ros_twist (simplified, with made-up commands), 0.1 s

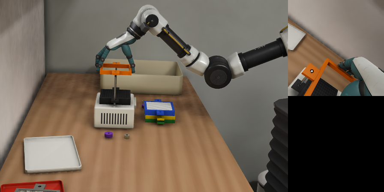R 657 -375 197, 4 1 -100, 99 -16 4, 96, tips 15 -15 121, 21 108 123, 4 106 124, -13 105 122, -28 101 104. Base. Camera 948 1263 623, -23 -93 -30, -97 22 5

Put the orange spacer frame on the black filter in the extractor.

twist: {linear: {x: 0.000, y: 0.000, z: 0.000}, angular: {x: 0.00, y: 0.00, z: 0.00}}
gripper: {position: 0.092}
thumb: {thumb_x: 0.000, thumb_y: 0.000, thumb_z: 0.000}
index: {index_x: 0.000, index_y: 0.000, index_z: 0.000}
middle: {middle_x: 0.000, middle_y: 0.000, middle_z: 0.000}
ring: {ring_x: 0.000, ring_y: 0.000, ring_z: 0.000}
little: {little_x: 0.000, little_y: 0.000, little_z: 0.000}
cmd_vel: {linear: {x: 0.000, y: 0.000}, angular: {z: 0.00}}
